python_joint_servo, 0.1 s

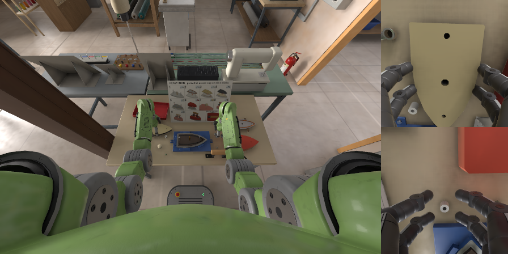R joints 0 -1 32 66 138 121 -42, 507 -195 41, 0 0 -100, -100 -1 0, 30, tips 19 -23 147, 18 23 147, -18 23 146, -18 -23 146. L joints 6 10 26 57 142 114 -43, 542 244 25, -1 0 -100, 100 2 -1, 88, tips 18 53 147, 18 -51 147, -18 -49 147, -18 50 147. Torso joints 843. Base. Head 0 60. Camera 101 0 823, 50 0 -87, 0 -100 0
right.servo_j([-0.007, -0.010, 0.561, 1.160, 2.410, 2.119, -0.732])
right.gripper.move(0.030)
right.move_thumb(0.019, -0.023, 0.147)
right.move_index(0.018, 0.023, 0.147)
right.move_middle(-0.018, 0.023, 0.146)
right.move_ring(-0.018, -0.023, 0.146)
left.servo_j([0.102, 0.172, 0.452, 0.999, 2.486, 1.992, -0.744])
left.gripper.move(0.088)
left.move_thumb(0.018, 0.053, 0.147)
left.move_index(0.018, -0.051, 0.147)
left.move_middle(-0.018, -0.049, 0.147)
left.move_ring(-0.018, 0.050, 0.147)
torso.move(0.843)
base.move(0.000, 0.000, 0.000)
head.move(0.001, 1.049)

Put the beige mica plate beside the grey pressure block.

right.servo_j([-0.007, -0.008, 0.560, 1.158, 2.410, 2.119, -0.731])
right.move_thumb(0.019, -0.022, 0.147)
right.move_index(0.018, 0.023, 0.146)
right.move_middle(-0.018, 0.022, 0.146)
left.servo_j([0.100, 0.170, 0.451, 1.002, 2.489, 1.984, -0.739])
left.gripper.move(0.083)
left.move_index(0.018, -0.050, 0.147)
left.move_middle(-0.018, -0.048, 0.147)
left.move_ring(-0.018, 0.049, 0.147)
head.move(0.001, 1.047)
